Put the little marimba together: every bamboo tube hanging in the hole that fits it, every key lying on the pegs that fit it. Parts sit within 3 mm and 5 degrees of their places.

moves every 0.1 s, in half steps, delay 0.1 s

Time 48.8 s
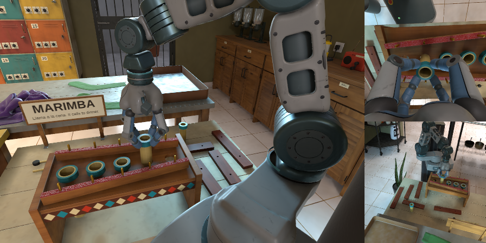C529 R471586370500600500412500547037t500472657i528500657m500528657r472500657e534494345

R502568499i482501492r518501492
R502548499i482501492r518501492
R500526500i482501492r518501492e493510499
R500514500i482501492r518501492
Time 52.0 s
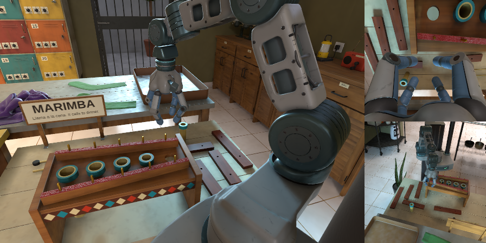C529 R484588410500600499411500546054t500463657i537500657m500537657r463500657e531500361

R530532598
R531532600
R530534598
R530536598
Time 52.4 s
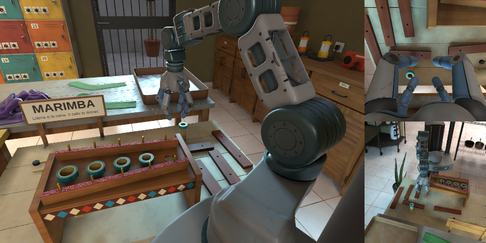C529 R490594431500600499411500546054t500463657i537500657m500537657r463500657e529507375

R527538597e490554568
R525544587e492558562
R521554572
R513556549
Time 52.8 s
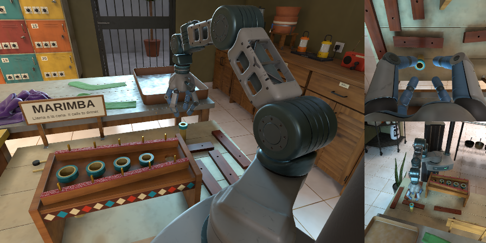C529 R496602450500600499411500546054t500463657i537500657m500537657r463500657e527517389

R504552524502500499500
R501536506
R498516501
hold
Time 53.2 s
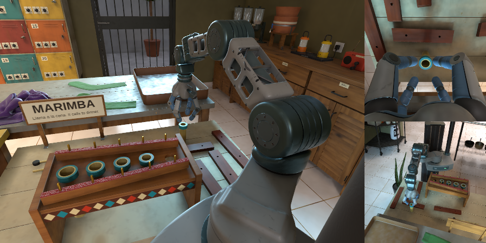C529 R498613457500600499411500546054t500463657i537500657m500537657r463500657e526524395

hold
hold
hold
R499522498
R499544498
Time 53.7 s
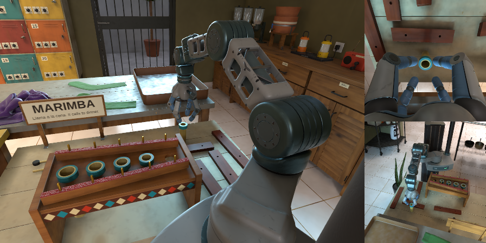C529 R498613457500600500411500546054t500463657i537500657m500537657r463500657e526524395

R499548498
R500534500
R500522500
R500514500
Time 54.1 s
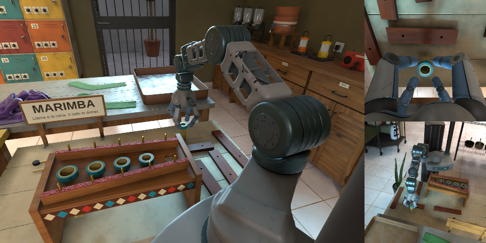C529 R498621457500600500411500546054t500463657i537500657m500537657r463500657e525527396

hold
hold
R500500500
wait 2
Rt500511500i489500500m500489500r512500500
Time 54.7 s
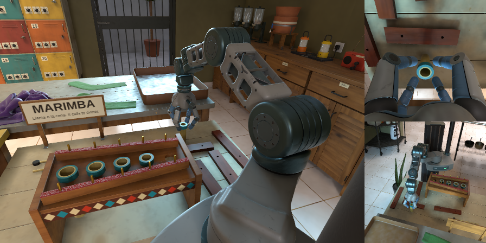C529 R498623457500600500411500546054t500463657i537500657m500537657r463500657e525528397

hold
Rt500507500i493500500m500492500r508500500
Rt500503499i494500498m500494498r506500498
Rt500506497i489500495m500489495r511500495
Rt500511495i482500492m500482492r518500492
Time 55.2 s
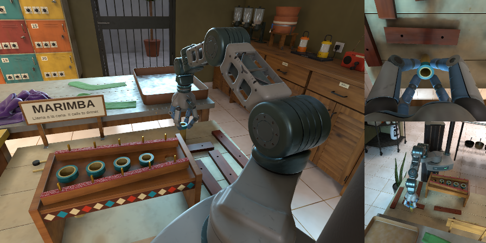C529 R498623457500600500411500546037t500472657i528500657m500529658r472500658e525528397

R500490500
R500470500
R499446494500502500500i484500493
R499424483500506500500e512464473
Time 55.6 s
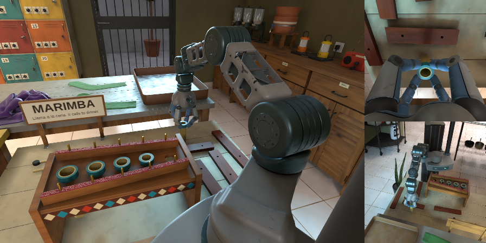C529 R498621457500600500411500546034t500474656i527500657m500527657r473500657e525527396

R495412465500508500500
R495406448500508500500
R492410432500508500500
R491416419498510501500
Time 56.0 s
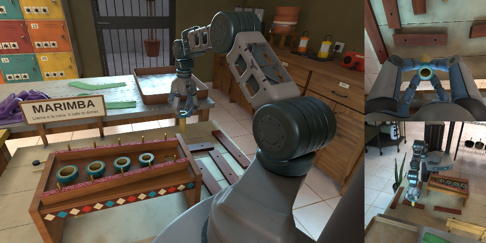C529 R497604450500600501413500550034t500474656i527500657m500527657r473500657e528517388

R491424410497510499500
R489430405497510499500
R488434403498510501500
R490434402498510501500
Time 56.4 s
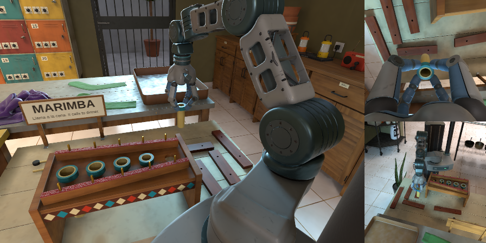C529 R495587433500600501417499556034t500474656i527500657m500527657r473500657e532504373

R490436402497510499500
R487436401497510499500
R487438401497510499500
R489438400497510499500
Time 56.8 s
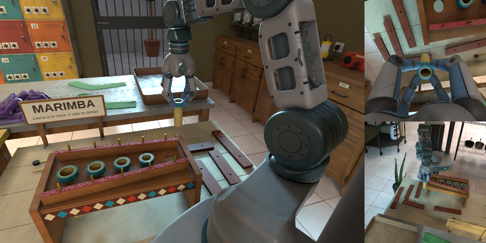C529 R493574413500600501421499562034t500474656i527500657m500527657r473500657e538496357

R488442398498510501500
R486452395498510501500
R486480395497510499500
R488522403497510499500
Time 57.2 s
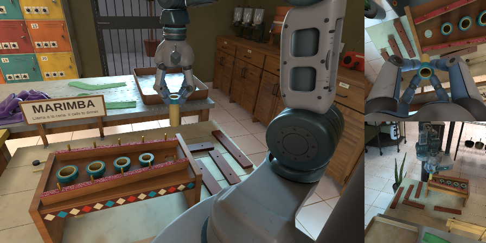C529 R490562392499600501426499567034t500474656i527500657m500527657r473500657e545491344

R490558428497508499500e510500474
R495574459498508501500
R498570481498506501500
R498554495498504501500
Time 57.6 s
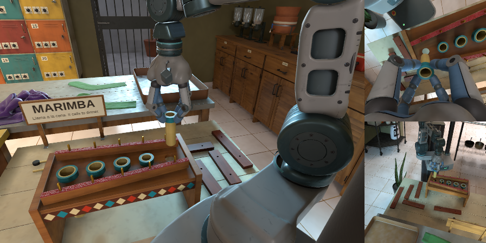C529 R488571376500600501431500572034t500474656i527500657m500527657r473500657e548491339

R499532498
hold
R500504500
R499500503
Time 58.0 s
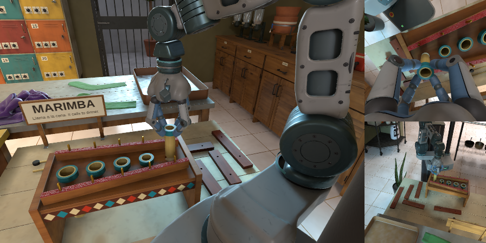C529 R488579375500600500432500573034t500474656i527500657m500527657r473500657e546491340

hold
hold
hold
R500500500503500501500
R500504500
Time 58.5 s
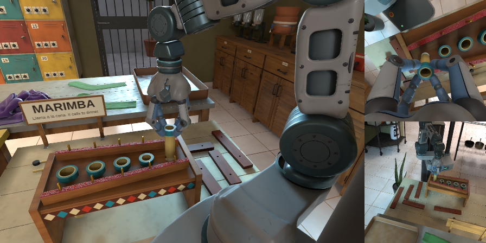C529 R488579376500600500432500573034t500474656i527500657m500527657r473500657e546491340

R502512499503500501500
R499520498501498502500
R499518498500486500500
R500514500500470500500
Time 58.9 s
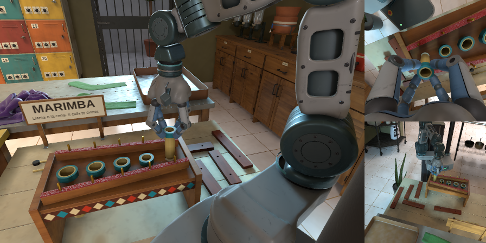C529 R488581376499600502432498573034t500474656i527500657m500527657r473500657e547491339

R501512502500462500500
R500516500500462500500
R500530500500470500500t500508497
R500544500500478500500
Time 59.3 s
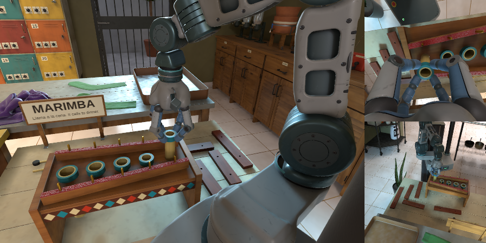C529 R488584376499600501416498555034t500474656i527500657m500527657r473500657e546491340

R500554500500488500500
R500556500
R500550500
R500540500
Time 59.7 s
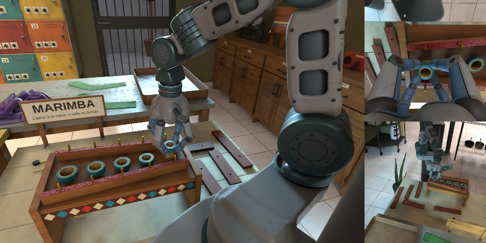C529 R488595376499600501411499546034t500474656i527500657m500527657r473500657e542492343

R500526500
R500514500
R500506500
R500502500
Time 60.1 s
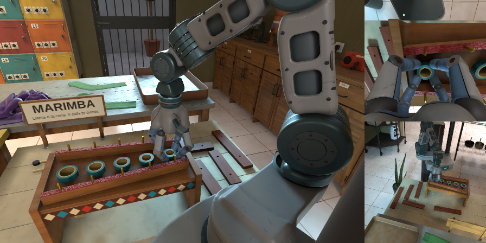C529 R488601376499600501411498546034t500474656i527500657m500527657r473500657e539493345

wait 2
Rt500504499i492500497m500491497r508500497
Rt500501500i499500500m500501500r499500500
Rt500498500i502500500m500502500r498500500
Rt500496500i504500500m500504500r496500500
Rt500493500i506500500m500505500r493500500
Rt500493500i506500500m500506500
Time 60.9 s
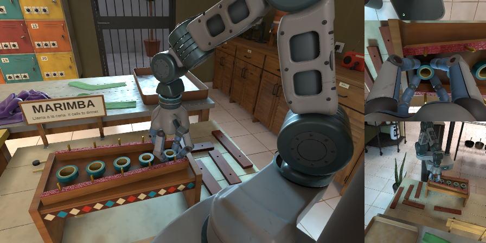C529 R488601376499600501411498546039t500471656i529500657m500530657r471500657e539493345

Rm500504500
Rt500498501
R500490500
R500474500
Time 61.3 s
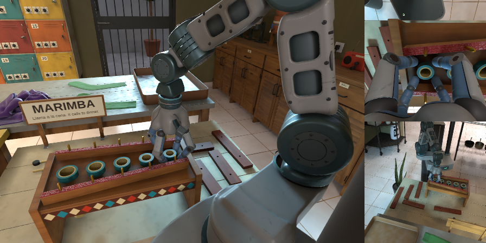C529 R488601376499600501411498546051t500465657i535500657m500535657r465500657e539493345

R500462500
R500458500
R500468500
R500484500
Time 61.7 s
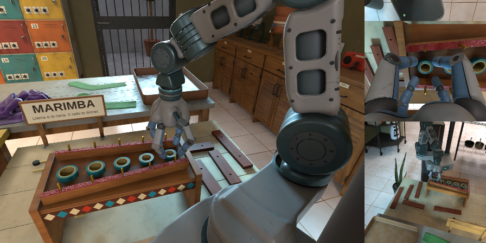C529 R488594376499600501411498546051t500465658i535500657m500535657r465500657e542492343

hold
hold
R500478500t500494500i507500500m500506500r494500500
R504456505t500484500i516500500m500516500r484500500
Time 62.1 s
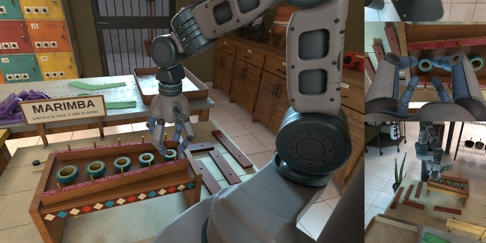C529 R488592376499600501411498546051t500465658i535500657m500535657r465500657e543492343

R519444522
R537454540500498500500i510500500
R554486557t500497500r496500500
R563522568
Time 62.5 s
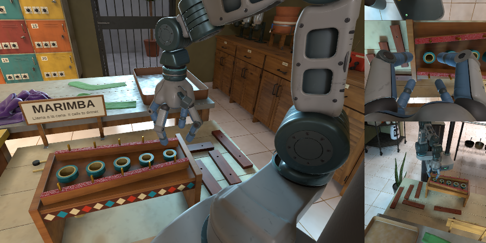C529 R492583380498600501411498546081t500449658i549500657m500550657r450500657e548491341

R565544572e495514519
R565550572499498498500
R566552569
R562552571
